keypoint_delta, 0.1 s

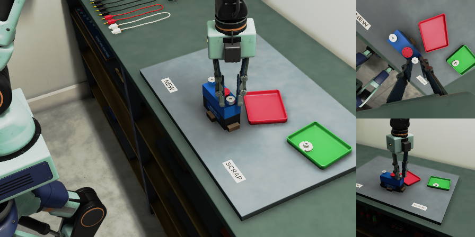R 72 647 785, 0 100 0, 100 0 -2, 26. Base. Camera 761, -5 67 74, 100 7 0

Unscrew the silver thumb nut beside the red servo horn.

R497501501514499512489499486 B500500500
